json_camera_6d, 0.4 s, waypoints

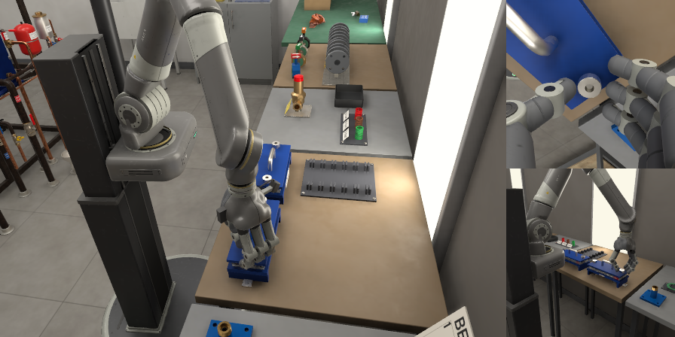R -14 188 944, 5 82 57, 59 44 -68, 33, tips 0 -28 175, 30 27 178, 0 27 179, -30 26 178. Base. Camera 1647, -5 -82 -58
{"arm": {"position": [-0.014, 0.188, 0.944], "rotation": [0.802, -0.376, 0.464, 0.595, 0.436, -0.676], "gripper": 0.033, "thumb": [0.000, -0.028, 0.175], "index": [0.030, 0.027, 0.178], "middle": [0.000, 0.027, 0.179], "ring": [-0.030, 0.026, 0.178]}, "base": [0.000, 0.000, 0.000]}

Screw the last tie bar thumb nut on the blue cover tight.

{"arm": {"position": [-0.014, 0.192, 0.948], "rotation": [0.221, -0.568, 0.793, 0.974, 0.083, -0.212], "gripper": 0.022, "thumb": [0.000, -0.024, 0.175], "index": [0.030, 0.023, 0.178], "middle": [0.000, 0.021, 0.178], "ring": [-0.030, 0.023, 0.178]}, "base": [0.000, 0.000, 0.000]}
